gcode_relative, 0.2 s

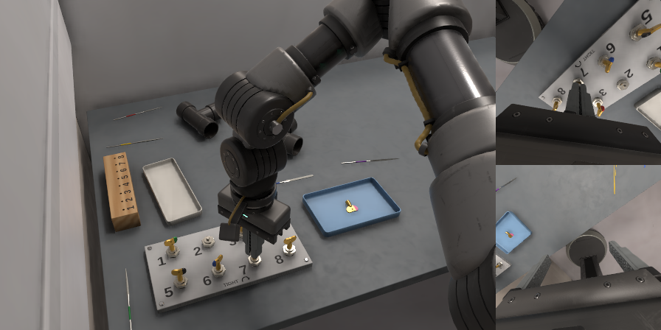R 456 6 230, 0 0 -100, 0 -100 0, 110. L 341 491 54, 0 0 -100, 55 83 0, 2. Camera -122 465 637, 76 6 -65, 6 -100 -1

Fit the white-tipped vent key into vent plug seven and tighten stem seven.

T2 G91 G1 X1.0 Y0.3 Z0.5 A0.1 B0.0 C-16.3 S0.3
